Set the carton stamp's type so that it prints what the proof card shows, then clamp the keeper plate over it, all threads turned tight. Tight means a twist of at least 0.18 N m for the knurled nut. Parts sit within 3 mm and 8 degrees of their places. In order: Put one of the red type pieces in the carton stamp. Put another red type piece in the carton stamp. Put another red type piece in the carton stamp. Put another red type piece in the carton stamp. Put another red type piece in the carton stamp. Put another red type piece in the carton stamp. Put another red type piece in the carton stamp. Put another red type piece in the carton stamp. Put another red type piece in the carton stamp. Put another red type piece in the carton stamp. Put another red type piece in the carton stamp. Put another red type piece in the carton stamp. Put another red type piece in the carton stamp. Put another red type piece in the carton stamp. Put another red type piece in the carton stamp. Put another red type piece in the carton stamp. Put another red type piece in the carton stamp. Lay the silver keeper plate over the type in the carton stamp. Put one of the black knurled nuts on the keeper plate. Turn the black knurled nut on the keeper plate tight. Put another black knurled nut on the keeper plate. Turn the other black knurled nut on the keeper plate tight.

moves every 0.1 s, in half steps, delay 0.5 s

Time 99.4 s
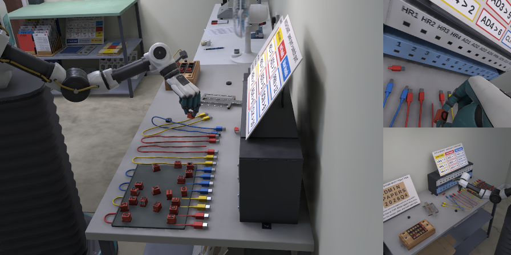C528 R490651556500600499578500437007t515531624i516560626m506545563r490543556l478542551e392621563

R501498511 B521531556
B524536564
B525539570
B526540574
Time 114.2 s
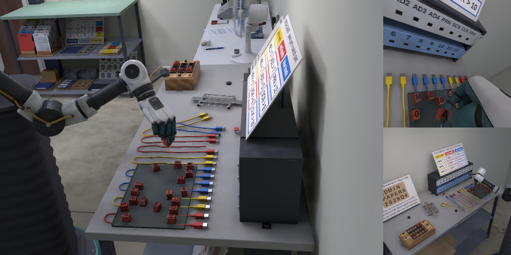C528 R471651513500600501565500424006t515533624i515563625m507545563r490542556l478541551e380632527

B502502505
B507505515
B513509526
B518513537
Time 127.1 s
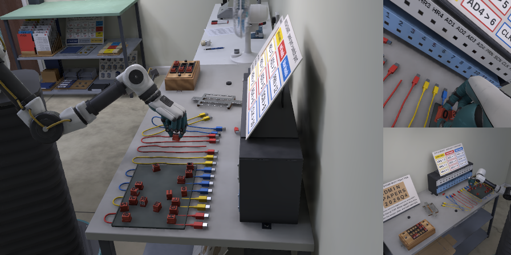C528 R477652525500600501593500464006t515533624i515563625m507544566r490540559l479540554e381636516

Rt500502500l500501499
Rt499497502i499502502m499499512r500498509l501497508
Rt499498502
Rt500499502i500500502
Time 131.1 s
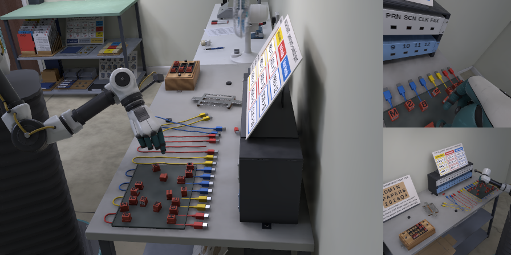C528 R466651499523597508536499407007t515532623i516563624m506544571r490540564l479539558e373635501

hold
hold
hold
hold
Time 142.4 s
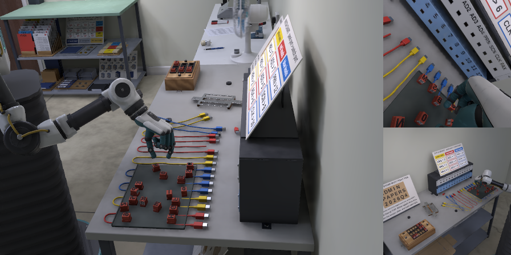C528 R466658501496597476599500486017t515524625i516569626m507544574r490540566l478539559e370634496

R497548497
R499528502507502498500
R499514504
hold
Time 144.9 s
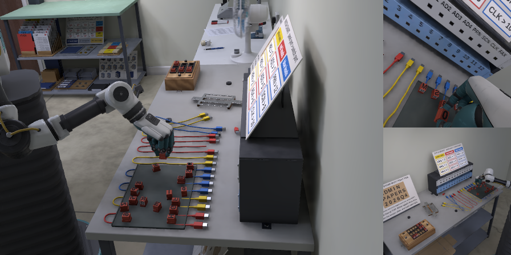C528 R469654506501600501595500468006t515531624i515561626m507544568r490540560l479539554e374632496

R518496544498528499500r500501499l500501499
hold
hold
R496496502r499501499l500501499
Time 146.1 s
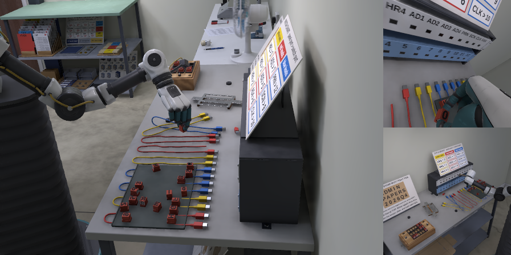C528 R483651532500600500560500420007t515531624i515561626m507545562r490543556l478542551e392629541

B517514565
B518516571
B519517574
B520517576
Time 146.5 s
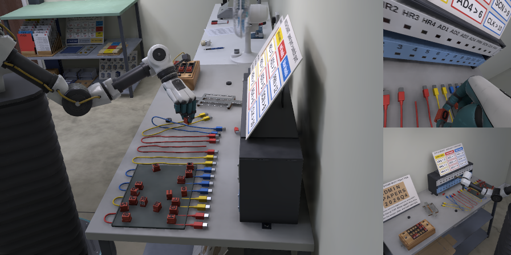C528 R488651553500600500567500426007t515531624i515561626m507545562r489543556l478542551e398628556

B520517577
B520518577
B519517574
B517515569
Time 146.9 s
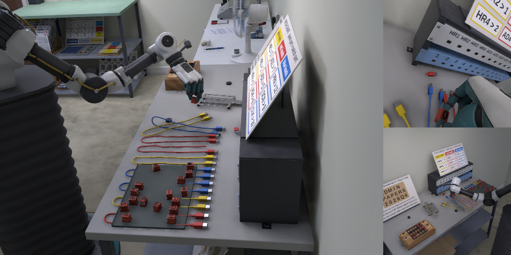C528 R494651597500600500581500441007t515531624i515561626m507545562r489543556l478542551e405628583

B516514564
B514512555
B512510546
B510508536
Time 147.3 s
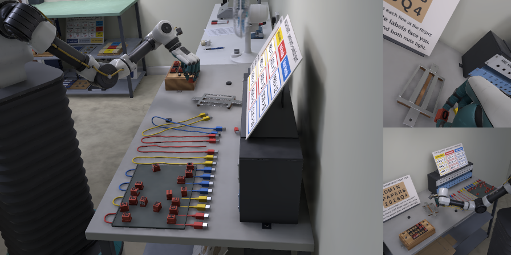C528 R488651648500600500592500462007t515531624i515561626m507545562r489543556l478542551e405629613

B507506525
B504503514
hold
hold
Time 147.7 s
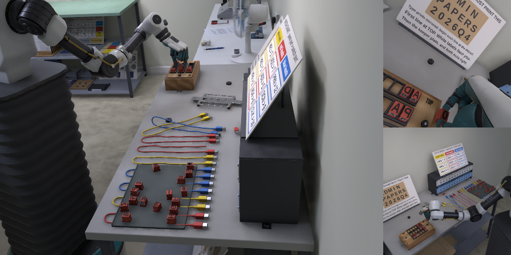C528 R477651683500600500597500477007t515531624i515561626m507545562r489543556l478542551e402629631

hold
hold
hold
hold
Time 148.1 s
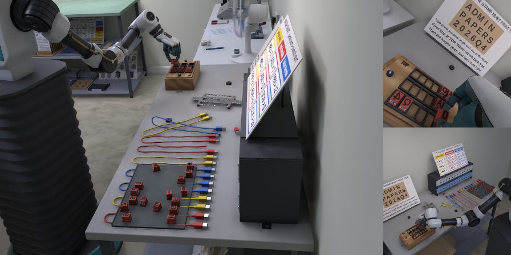C528 R469651700500600500599500486007t515531624i515561626m507545562r489543556l478542551e399629642

hold
hold
R497514500
R497530503
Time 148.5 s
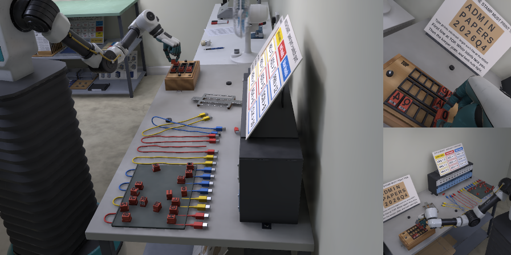C528 R469651699500600500599500486007t515531624i515561626m507545562r489543556l478542551e399629642

R496536502
R497528500
R496514499
hold
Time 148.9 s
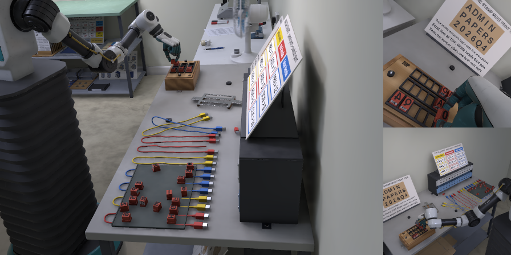C528 R469651699500600500599500486007t515531624i515561626m507545562r489543556l478542551e399629642

R497496497
Rt500509498
hold
hold
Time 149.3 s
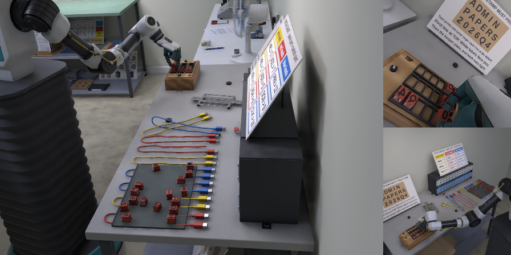C528 R469658700500600500599500486007t515531624i515561626m507545562r489543556l478542551e398630641

hold
R497496500498500499500
hold
hold
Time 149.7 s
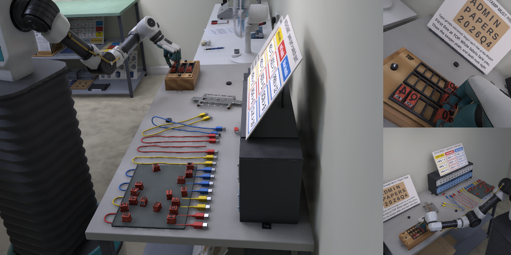C528 R469658700500600500599500486007t515531624i515561626m507545562r489543556l478542551e397630641

hold
R497496497502502501500
R498498499502504504500
R498500499
R498504499502502501500
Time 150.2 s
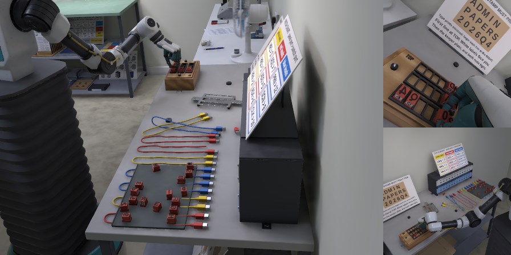C528 R469658700500600500599500486007t515531624i515561626m507545562r489543556l478542551e397630641

R497506500
R497506500
R496502499
R497500497
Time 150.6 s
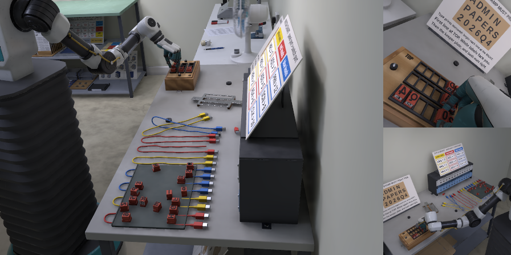C528 R469659700499600500599501484007t515531624i515561626m507545562r489543556l478542551e398630641

hold
hold
hold
Rt501505499i501495499
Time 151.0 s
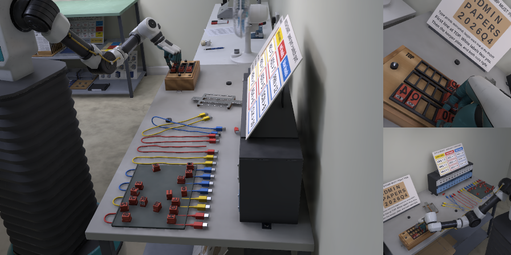C528 R469660700498600501599502483007t515531624i515561626m507545562r489543556l478542551e398630641

Rt499500500i500499500
Rt500498500i500502500
Rt500496500i500504500
Rt500496500i499504500
hold
Rt500499500i499504500
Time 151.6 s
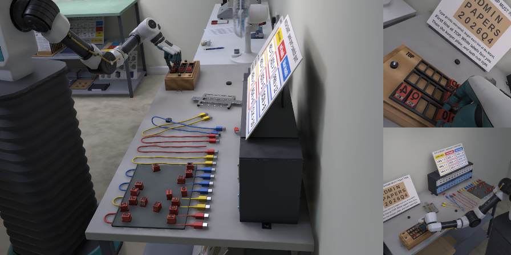C528 R469661700498600501599502483008t515531625i515561626m507545562r489543556l478542551e398630641

hold
Ri500504500
Ri499505500
R498482499
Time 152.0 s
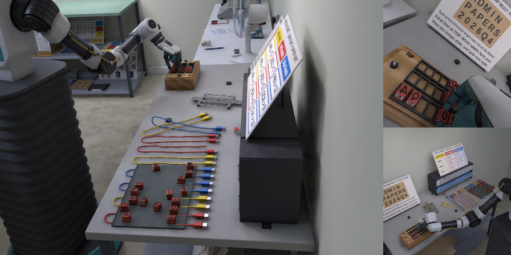C528 R469660700498600501599502483013t514526625i515564626m507545562r489543556l478542551e398630641

R498454499i499505501
R506440490500492500500m500500501
R518450476500478500500i500499500m500499504r500498502l500499501
R538472451498460499500m500499506r500498506l501498505
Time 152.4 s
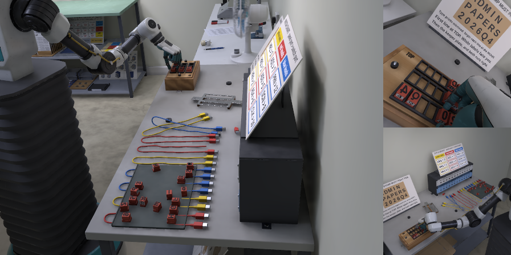C528 R469660700498600501599502484014t514526625i515564625m507545562r489543556l478542551e398630641

R558486428501440498500t501501500r500499505l501498504
R569494415501428498500m500497505r500500503l501499505
R569494412501424498500m499498504r500500505l501499504
R557494425501434498500m499499504l501499504
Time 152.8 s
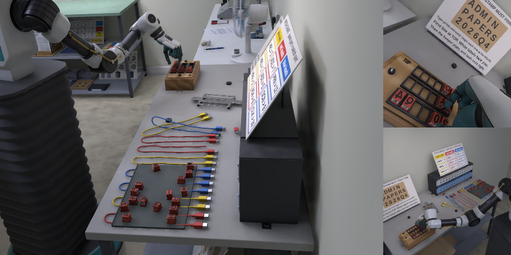C528 R470653699498600501599502487017t514526625i514569626m507545563r489542556l478542551e399629641

R537492450501454498500r500499503l500500502
R518494473501474498500r500500502l500500501
Rm500501501
R500496497i500499500m500501501
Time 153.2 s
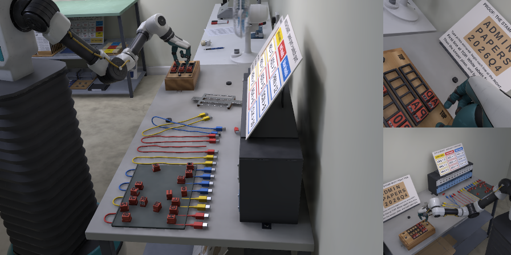C528 R484651682499600500594501535014t515526625i515568625m507542571r490541562l479539557e416631613

R500496500502500501500m500501501
Rm500501501
R498498499m500501501
hold
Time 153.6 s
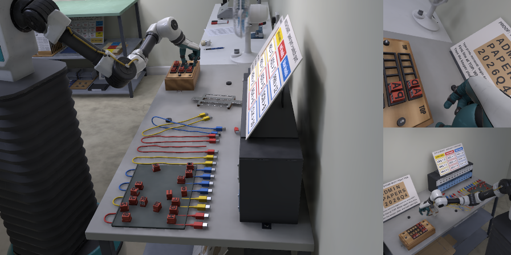C528 R490651675500600500583500556014t515526625i515568625m506542572r490540566l478539559e424626599

hold
B499499497
B495496488
B489493476
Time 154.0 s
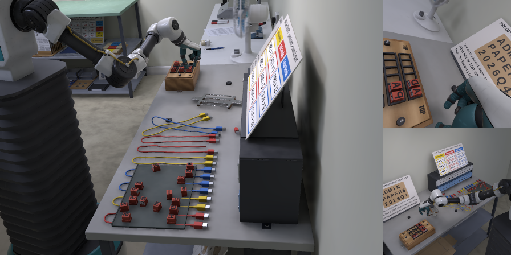C528 R490650675500600500583500556014t515526625i515568626m506543573r490540566l479539559e425625597

R498496493500500500500 B483490463
B477486452
B472483443
B469482434
B467481428
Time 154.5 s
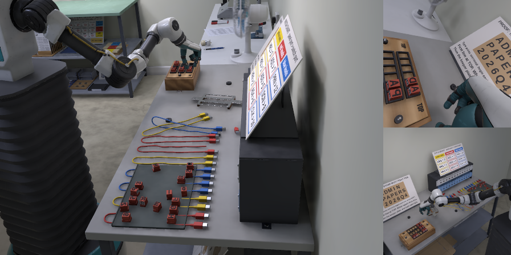C528 R492651670500600500584500554014t515526625i515568626m506543574r490540566l479539559e425625591

B465480425
B465479425
B465480426
B467481430
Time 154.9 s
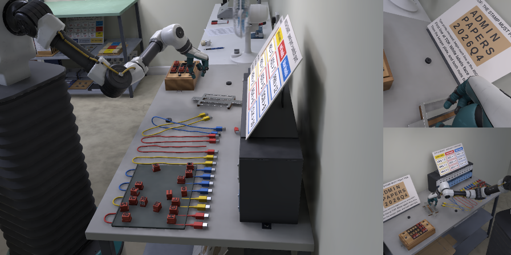C528 R499651637500600500591500542014t515527625i515568626m506543574r490540566l479539559e423625569

B469482435
R497494503 B474484444
B479487454
B484490465
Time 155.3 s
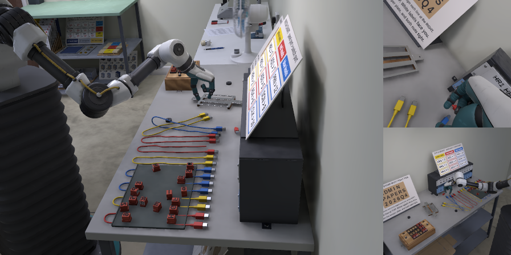C528 R501651579500600500598500521014t515526625i515568626m506543574r490540566l479539559e413625531

B490494478
B496497490
hold
hold
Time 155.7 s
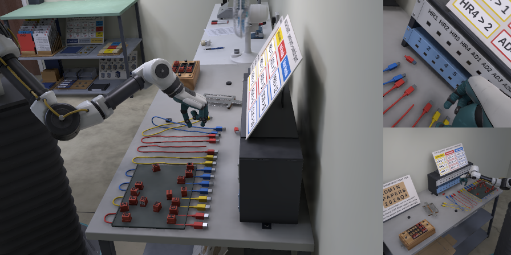C528 R491650524500600501600500500014t515526625i515568626m506543574r490540566l479539559e393625495

hold
hold
hold
hold
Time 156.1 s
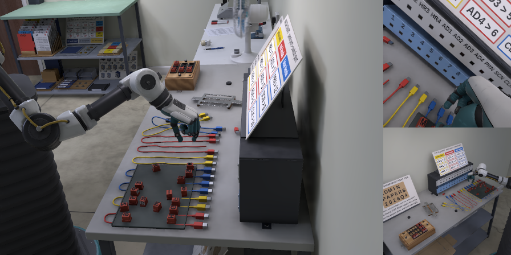C528 R487650510500600501600500494014t515526625i515568626m506543574r490540566l479539559e389625489

hold
hold
R499516502
R496542502
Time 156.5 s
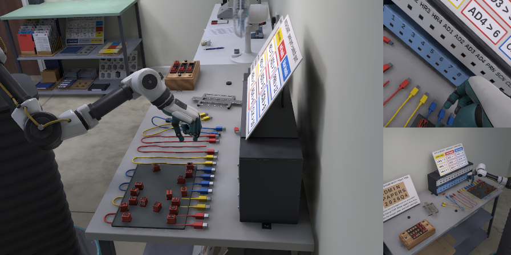C528 R487651511500600500600500494014t515526625i515568626m506543574r490540566l479539559e389625489

R496572502
R496588502
R496582502
R497562500
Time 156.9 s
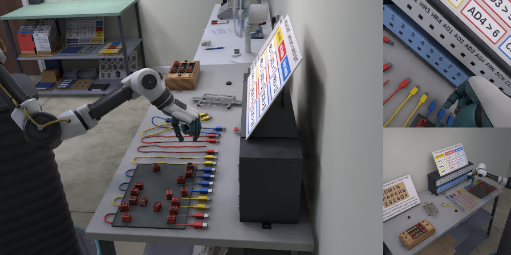C528 R487651511500600500600500494014t515526625i515568626m506543574r490540566l479539559e389625489

R497538500
R497524503
R499510502
hold
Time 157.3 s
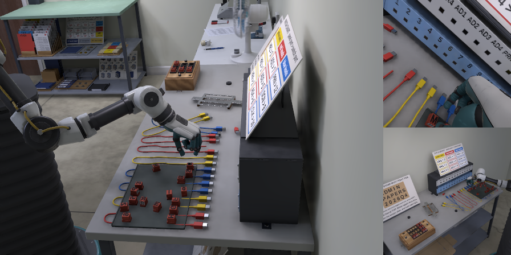C528 R487666511499600500600501494014t515527625i515568626m506543574r490540566l479539559e386629492

hold
hold
Rt500506500i501494500
hold
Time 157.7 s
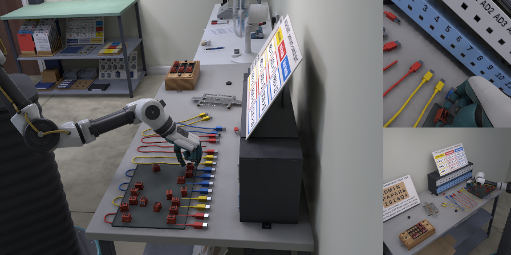C528 R487674511500600500600500494014t515527625i515568626m506543574r490540566l479539559e384632495

Rt500505500i501494500
Rt500501499i500498499
Rt500505498i500494498m500500499r500500499
Rt501510497i501491497m500500497r500500497l501500497
R497482500
R497458500m500500497r500500497
